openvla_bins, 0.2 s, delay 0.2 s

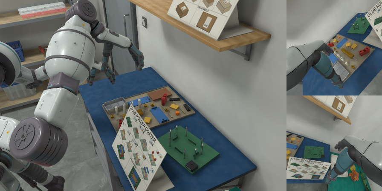R -87 -115 1031, 6 83 56, 99 -10 5, 119, tips 21 -14 152, 30 130 154, 6 130 155. L -269 -85 1689, 6 83 56, -99 11 -5, 119, tips 21 14 152, 30 -130 154, 6 -130 154. Base. Camera 1118, -6 -83 -56

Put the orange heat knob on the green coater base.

128 128 128 128 128 128 255 128 128 128 128 128 128 128 128 128 128 128 128 128 128 128 255 128 128 128 128 128 128 128 128 128 133 143 118
